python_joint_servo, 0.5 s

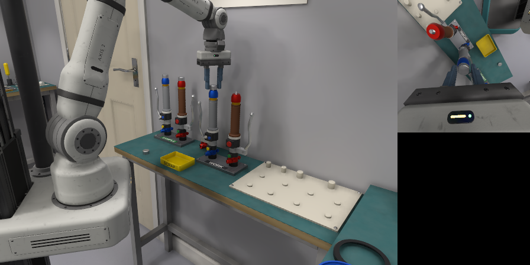R joints -35 17 94 0 69 120, 479 292 291, -1 0 -100, -100 -9 1, 33. Torso joints 419. Camera 223 -719 499, 18 92 -35, 98 -20 0
arm.servo_j([-0.607, 0.298, 1.649, 0.004, 1.201, 2.091])
arm.gripper.move(0.033)
torso.move(0.419)

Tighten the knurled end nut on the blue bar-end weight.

arm.servo_j([-0.607, 0.299, 1.650, 0.003, 1.197, 0.917])
